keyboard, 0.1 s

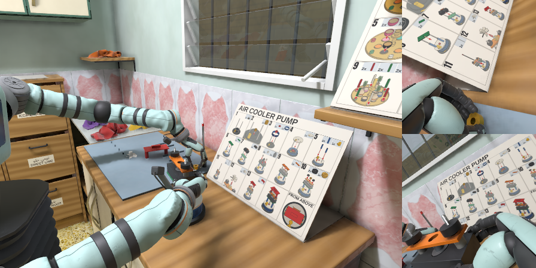R -45 334 618, -39 26 88, 92 0 40, 39, tips 13 16 104, 20 67 106, 3 68 106. L -23 430 910, 0 100 0, -100 0 2, 17, tips 13 -24 104, 18 -53 105, 3 -55 105. Base. Camera 464, 0 32 95, 100 1 0

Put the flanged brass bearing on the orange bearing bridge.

R> x15 L> a2 r15 s14 x15
